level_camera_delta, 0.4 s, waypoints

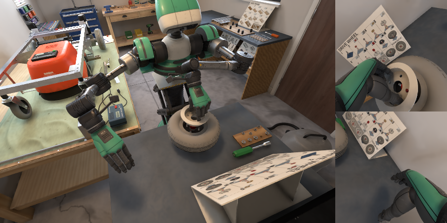R -203 497 304, 0 100 0, 74 0 -68, 95, tips 15 -8 124, 21 102 126, 4 102 125, -12 103 122, -27 100 104. L 92 513 505, 0 100 0, -35 -1 94, 47, tips 16 1 126, 16 -79 129, 6 -44 74, -10 -41 66, -21 -39 59. Base. Camera 690, -5 69 73, 100 7 0

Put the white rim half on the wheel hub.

R501499501500500500501t500499500i500501499m500500500l500501499 L497530498499500501549t502540481i499445477m500500501r500501500l500500500 B500500500
